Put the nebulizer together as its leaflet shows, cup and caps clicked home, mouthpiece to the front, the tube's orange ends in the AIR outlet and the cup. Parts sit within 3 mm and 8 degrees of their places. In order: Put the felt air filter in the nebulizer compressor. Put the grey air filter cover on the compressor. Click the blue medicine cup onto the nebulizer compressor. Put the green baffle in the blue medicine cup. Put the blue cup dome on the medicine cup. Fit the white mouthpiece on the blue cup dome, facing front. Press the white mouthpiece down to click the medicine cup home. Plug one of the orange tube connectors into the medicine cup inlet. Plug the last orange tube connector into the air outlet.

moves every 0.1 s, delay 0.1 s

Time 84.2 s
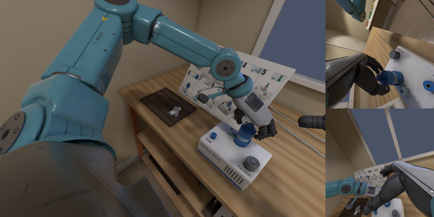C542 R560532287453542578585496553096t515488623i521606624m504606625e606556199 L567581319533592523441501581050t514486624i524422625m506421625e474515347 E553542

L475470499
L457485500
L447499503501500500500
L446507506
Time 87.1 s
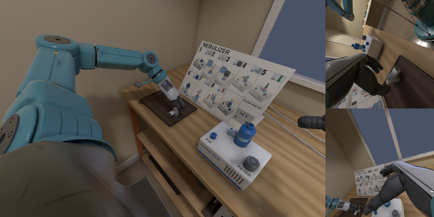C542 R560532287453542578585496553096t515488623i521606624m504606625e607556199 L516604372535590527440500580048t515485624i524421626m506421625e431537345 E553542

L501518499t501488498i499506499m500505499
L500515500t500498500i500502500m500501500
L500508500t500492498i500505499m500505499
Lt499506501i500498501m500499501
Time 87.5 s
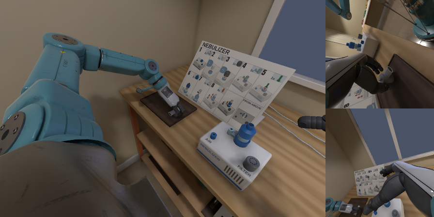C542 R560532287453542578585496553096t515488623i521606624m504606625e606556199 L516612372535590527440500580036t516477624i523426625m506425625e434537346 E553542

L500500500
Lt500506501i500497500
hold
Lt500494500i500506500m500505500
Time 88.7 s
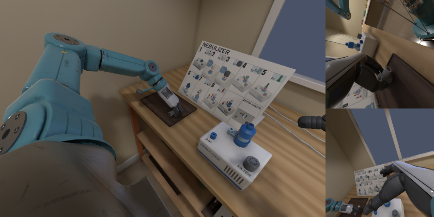C542 R560532287453542578585496553096t515488623i521606624m504606625e607556199 L516612372535590527440500580024t515473625i524434625m506434626e434537346 E553542

Lt500492498i500503499m500504498
Lt502478493i499507497m500509496
Lt502476493i499507497m499510496
L500495499t502476493i498510497m499512496
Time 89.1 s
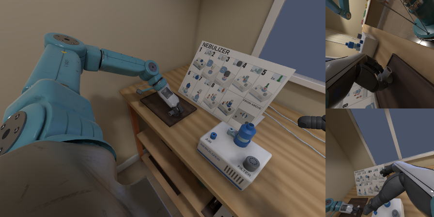C542 R560532287453542578585496553096t515488623i521606624m504606625e607556199 L516612372535590527440500580021t515472624i524437625m507436625e434537346 E553542

L500486499t502476492m499513495
L499477492i498511496
L498470481
L498467470
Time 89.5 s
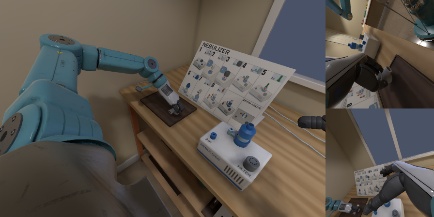C542 R560532287453542578585496553096t515488623i521606624m504606625e606556199 L516607370535590527440500580020t515471624i524437625m506435625e431537345 E553542

L499468462t502475491i498512496m500514494
L502470457t503472489i498513496m500515494
L504471456t503470488i498514495m499516493
L508471456t503469487i498515495m499517493
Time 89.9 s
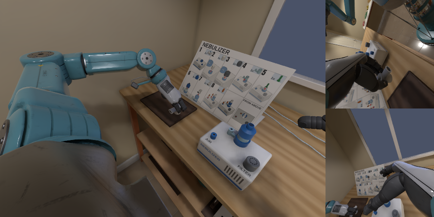C542 R560532287453542578585496553096t515488623i521606624m504606625e607556199 L516594356535590527440499580019t515471624i524437625m507436625e421546339 E553542

L512472456t503468486i497516494m499518492
L517473457
L522473460
L529474464
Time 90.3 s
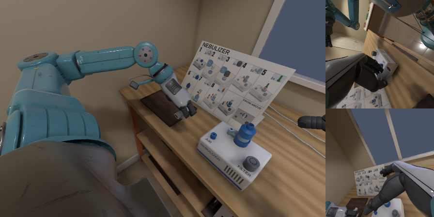C542 R560532287453542578585496553096t515488623i521606624m504606625e607556199 L521582337535590527440499580019t515470624i524437625m507435625e422545340 E553542

L535476468499499499500e534455516
L540478473e541455514
L544480478e549455510
L549483484e553457506
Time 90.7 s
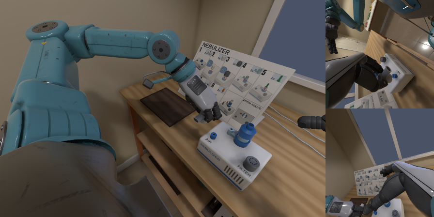C542 R560532287454542578585496553096t515488623i521606624m504606625e607556199 L534572324535590527439499579019t515470624i523437625m507435625e435527346 E553542

L552486490e555465502
L551490495
L548496499
L540502501
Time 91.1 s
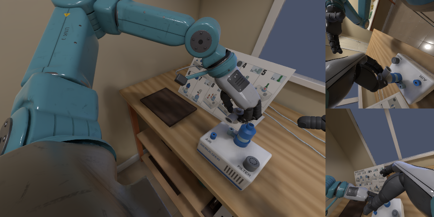C542 R560532287453542578585496553096t515488623i521606624m504606625e606556199 L554566319535590527440500580019t515470624i523437625m507435625e457511347 E553542

L528508502
L515509502
L506506502t503471488i498514495m498517492
Lt502478492i499510497m498514494
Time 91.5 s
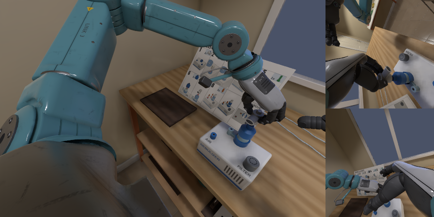C542 R560532287453542578585496553096t515488623i521606624m504606625e606556199 L566568318535590527440500580019t515470624i523437625m507435625e470510346 E553542

hold
hold
L500502501499499501500
L500503501498499502500
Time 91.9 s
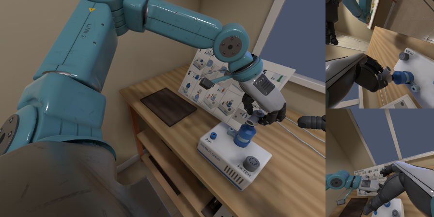C542 R560532287453542578585496553096t515488623i521606624m504606625e606556199 L567569319535590527439500580019t516470624i524437625m506436625e470510346 E553542

L500504500498499502500t502477492i498511496
L500504500498500502500
L500505501t502475491i498512496m500515493
L500506501
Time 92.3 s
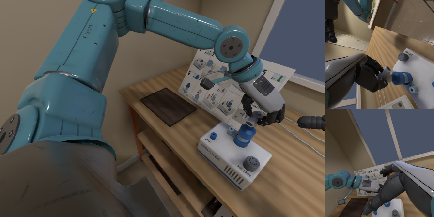C542 R560532287453542578585496553096t515488623i521606624m504606625e607556199 L567570319533591525439501579019t515471624i524437625m506436625e471511346 E553542

L500508500
L500509499t502474490
L500507500
Lt503470488i498514495m499517492
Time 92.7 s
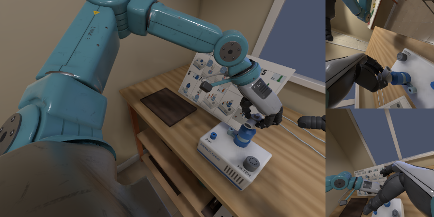C542 R560532287453542578585496553096t515488623i521606624m504606625e607556199 L567573319533591524439501579019t515471624i524437625m506436625e472512347 E553542

Lt504468487i497515495m499518492
hold
hold
L500505501
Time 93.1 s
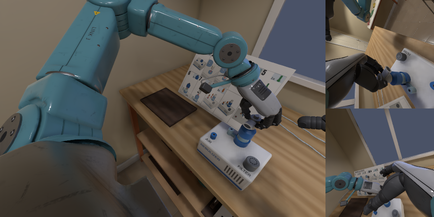C542 R560532287453542578585496553096t515488623i521606624m504606625e607556199 L567573319533591524439501579019t515471624i524437625m505436625e472512347 E553542

L500507501
L500509501
L500510501
L500510501
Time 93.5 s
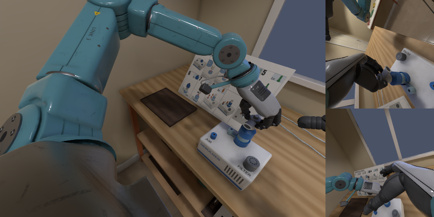C542 R560532287453542578585496553096t515488623i521606624m504606625e607556199 L567574319533591524439501579019t515471624i523438625m505436625e472512347 E553542

hold
L501505501
L500501501
L500500501
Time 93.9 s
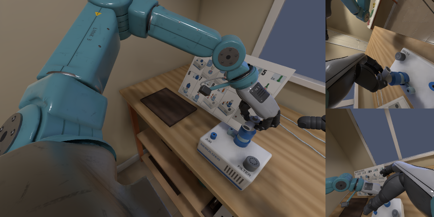C542 R560532287453542578585496553096t515488623i521606624m504606625e607556199 L567575319533591524439501579019t515471624i523438625m505436625e472512347 E553542

L500498501
hold
hold
L501499501500499500500 E498500
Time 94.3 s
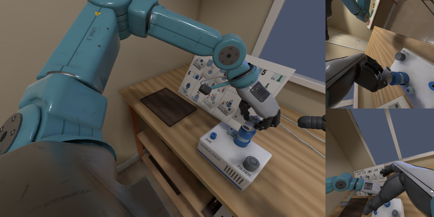C542 R560532287453542578585496553096t515488623i521606624m504606625e606556199 L567575319532592524439501579019t515470624i523437625m505436625e472512347 E553542

E481499
E452498
Lt503468486m500518491 E421497
E404496
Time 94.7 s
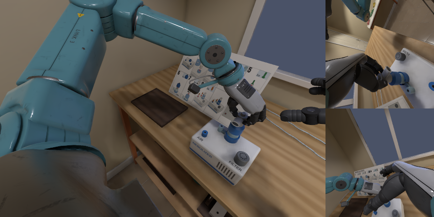C541 R553532294445542572578496562096t515488623i521606624m504606625e609556211 L556575326529592528430501571019t515470624i523437625m505436625e459512343 E547542

E407497
E432498
hold
hold
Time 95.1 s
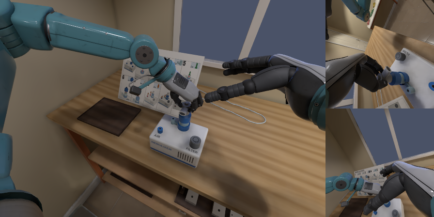C541 R526532308423542548551496586096t515488623i521606624m504606625e608556251 L518575339517592536409501541019t515470624i523437625m505436625e421512320 E526541

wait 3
Lt502469487
hold
Rt507504501i500503499m500501500
Rt537527501i501509496m500509499
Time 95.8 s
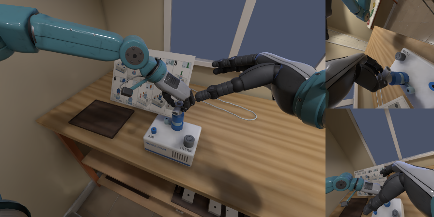C541 R524532309421542545548496588096t515488623i521606624m504606625e608556255 L514575340516592537408501538019t515470624i523437625m505436625e418512318 E524541

Rt558557487i503525486m500522495
Rt552583467i505531479m500539482
Rt513590453i505531475m500536479
Rt487565462
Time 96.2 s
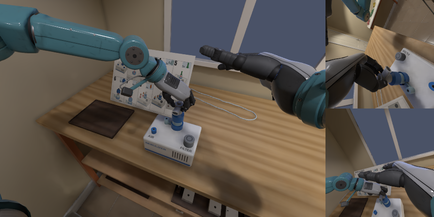C541 R524532309421542545548496588067t579552605i525632609m504637616e608556255 L514575340516592537408501538019t515470624i523437625m505436625e418512318 E524541

Ri501503496m500508493
Rt487511495i500499501m500499501
Rt492499505i501490510m500473517
Rt490490513i502482514m501416514
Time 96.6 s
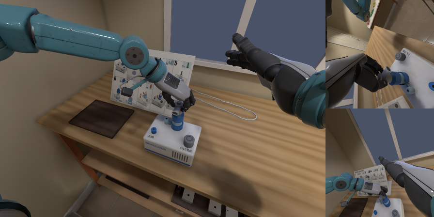C541 R524532309421542545548496588028t560601576i526639602m504649606e608556255 L514575340516592537408501538019t515470624i523437625m505436625e418512318 E524541

Rt484483516i502476516m501394473
Rt479482512i502482511m501420446
Rt482488506
Rt489493503i501497500
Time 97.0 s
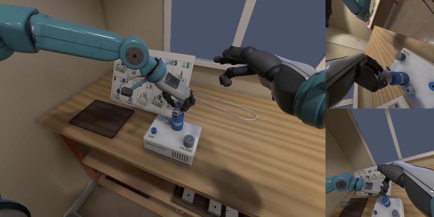C541 R524532309421542545548496588000t540584593i528612622m505541580e608556255 L514575340516592537408501538019t515470624i523437625m505436625e418512318 E524541

Rt495497501m500500493
Rt499497501i500500499m500500494 Lt501470488
R504504503499500499500t500499500i500502498 Lt500485496i499507498m500509497
R510509507499499496500t500499500i500503498 L500500501t500501500i500499500m500501500
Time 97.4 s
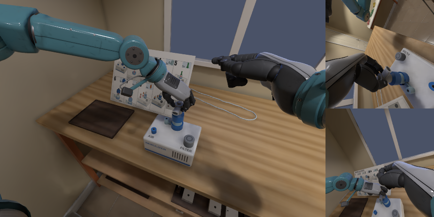C541 R524533309421542545548496588000t533579595i528606624m505540566e608556255 L514575340516592537408501538019t515470624i523437625m505436625e418512318 E524541

R518517512498499493500t500499499i500504497 Lm500499500
R526524517497499491500i501504497 L500502500t501501500i500498500m500498500
R532528520496499489500i501504497 Lt500501500i500498500m500498500
R535531522496499487500i501504497 L500500500t500502500i500496500m500497500
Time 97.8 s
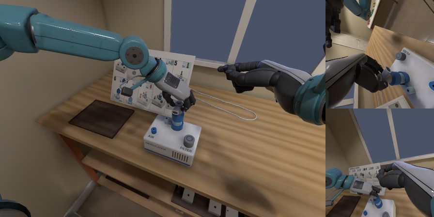C541 R532541315426552542546495588000t533578594i528606624m505540564e612558249 L514575340516592537408501538024t515473624i523435625m505434626e418512318 E524541

R535533523496499487500i500504497 L500494500t500509500i500490500m500491500
R535533523496498487500i500504497 L500484500t500508500i500492500m501492500
R536532523496499487500i500504497 L500477499t500505500m501495500
R536533522497499487500i501504497 L500474500
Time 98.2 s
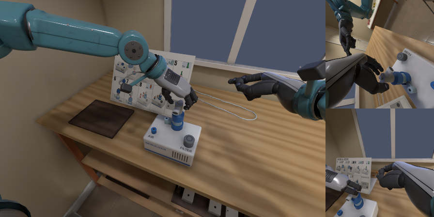C541 R547555324436567537543492590000t533578594i528606624m505540564e617559242 L514571340516592537408501538039t515480624i523427625m506426626e418511317 E524541

R535533522497499487500i501504497 L500473500
R535533523497500486500i501504497 L500473500
R534533523497500486500i501504497 L500474500
R534534523497500487500i500504497 L500477500
